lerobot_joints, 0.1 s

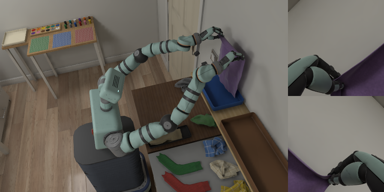R joints 118 35 -34 42 34 -45 46, 751 -139 1482, 92 8 -38, 38 0 93, 0, tips 13 37 105, 19 42 106, 3 40 106. L joints 135 34 -91 37 50 -36 81, 751 64 1470, 92 -9 -37, -38 0 -93, 0, tips 12 -35 105, 18 -40 105, 3 -38 105. Torso joints 202. Base. Camera 181 -884 2262, 8 64 -76, 97 -22 -9
{"right_j1.pos": 118.4, "right_j2.pos": 34.8, "right_j3.pos": -34.1, "right_j4.pos": 41.8, "right_j5.pos": 33.7, "right_j6.pos": -44.7, "right_j7.pos": 46.5, "right_grip.pos": 0, "right_thumb_x.pos": 12.6, "right_thumb_y.pos": 36.5, "right_thumb_z.pos": 105.3, "right_index_x.pos": 18.8, "right_index_y.pos": 42.3, "right_index_z.pos": 105.6, "right_middle_x.pos": 2.9, "right_middle_y.pos": 39.8, "right_middle_z.pos": 106.0, "left_j1.pos": 135.4, "left_j2.pos": 33.5, "left_j3.pos": -90.7, "left_j4.pos": 37.4, "left_j5.pos": 50.3, "left_j6.pos": -36.0, "left_j7.pos": 80.6, "left_grip.pos": 0, "left_thumb_x.pos": 12.1, "left_thumb_y.pos": -34.5, "left_thumb_z.pos": 104.5, "left_index_x.pos": 18.2, "left_index_y.pos": -39.9, "left_index_z.pos": 104.6, "left_middle_x.pos": 2.6, "left_middle_y.pos": -37.5, "left_middle_z.pos": 105.0, "t1.pos": 201.9, "forward.pos": 0.0, "left.pos": 0.0, "turn_left.pos": 0.0}

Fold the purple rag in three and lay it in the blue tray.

{"right_j1.pos": 118.4, "right_j2.pos": 34.8, "right_j3.pos": -34.1, "right_j4.pos": 41.9, "right_j5.pos": 33.7, "right_j6.pos": -44.7, "right_j7.pos": 46.5, "right_grip.pos": 0, "right_thumb_x.pos": 14.8, "right_thumb_y.pos": 60.6, "right_thumb_z.pos": 94.8, "right_index_x.pos": 15.7, "right_index_y.pos": 26.5, "right_index_z.pos": 97.7, "right_middle_x.pos": 4.3, "right_middle_y.pos": 30.8, "right_middle_z.pos": 100.9, "left_j1.pos": 135.4, "left_j2.pos": 33.6, "left_j3.pos": -90.7, "left_j4.pos": 37.4, "left_j5.pos": 50.3, "left_j6.pos": -36.0, "left_j7.pos": 80.7, "left_grip.pos": 0, "left_thumb_x.pos": 14.9, "left_thumb_y.pos": -55.5, "left_thumb_z.pos": 95.2, "left_index_x.pos": 16.2, "left_index_y.pos": -27.1, "left_index_z.pos": 97.9, "left_middle_x.pos": 4.7, "left_middle_y.pos": -31.2, "left_middle_z.pos": 100.8, "t1.pos": 201.9, "forward.pos": -0.1, "left.pos": 0.1, "turn_left.pos": 0.0}
